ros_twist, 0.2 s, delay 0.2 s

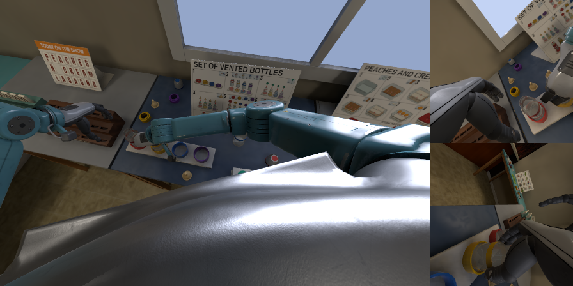R 416 168 89, 41 -6 -91, 15 99 0, 52, tips 15 9 124, 21 76 126, 4 76 125. L 450 298 204, 0 0 -100, -94 34 0, 74, tips 15 -2 124, 21 -91 126, 4 -92 125. Base. Camera 96 -15 644, 41 -10 -91, -25 -97 0

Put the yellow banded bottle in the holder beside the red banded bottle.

right_twist: {linear: {x: -0.001, y: 0.000, z: 0.007}, angular: {x: 0.00, y: 0.00, z: 0.00}}
right_gripper: {position: 0.058}
right_thumb: {thumb_x: 0.000, thumb_y: -0.015, thumb_z: 0.000}
right_index: {index_x: 0.001, index_y: 0.009, index_z: 0.001}
right_middle: {middle_x: 0.000, middle_y: 0.008, middle_z: 0.002}
left_twist: {linear: {x: 0.000, y: 0.000, z: 0.000}, angular: {x: 0.00, y: 0.00, z: 0.00}}
left_gripper: {position: 0.074}
left_thumb: {thumb_x: 0.000, thumb_y: 0.000, thumb_z: 0.000}
left_index: {index_x: 0.000, index_y: 0.000, index_z: 0.000}
left_middle: {middle_x: 0.000, middle_y: 0.000, middle_z: 0.000}
cmd_vel: {linear: {x: 0.000, y: 0.000}, angular: {z: 0.00}}
